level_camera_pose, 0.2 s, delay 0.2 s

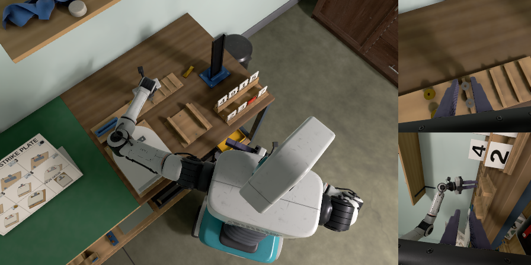R 126 1286 439, -89 -1 46, 0 100 1, 22. L -286 1356 737, -21 91 36, 86 0 50, 29. Base. Camera 1388, -1 94 35, 100 1 0
R532822360411499546500600501022 L429839434479591536586500550029 B500500500

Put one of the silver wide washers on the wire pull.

L429839434478591536586501550017
